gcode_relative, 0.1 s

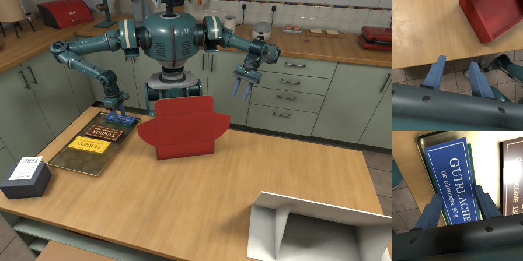R 294 -299 37, 4 7 -100, 90 -43 0, 55. L 460 253 203, 21 -34 -92, -70 -70 10, 40. Base. Camera 1371 -95 778, -77 13 -63, 17 99 0

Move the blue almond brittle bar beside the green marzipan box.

T1 G91 G1 X0.0 Y0.0 Z-1.0 A0.0 B0.0 C0.0 S64.6
